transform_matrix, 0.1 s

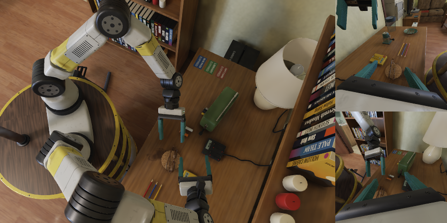R 551 -318 264, 29 77 -56, 96 -24 16, 88. L 505 -184 159, -22 -79 -57, -83 46 -32, 90. Camera 394 -400 1188, 12 32 -94, 96 -29 2
right matrix: 0.013 0.957 0.291 0.551 0.586 -0.243 0.773 -0.318 0.810 0.161 -0.564 0.264; gripper: 0.088
left matrix: -0.512 -0.831 -0.219 0.505 -0.401 0.456 -0.795 -0.184 0.760 -0.319 -0.566 0.159; gripper: 0.090

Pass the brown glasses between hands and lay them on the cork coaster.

done
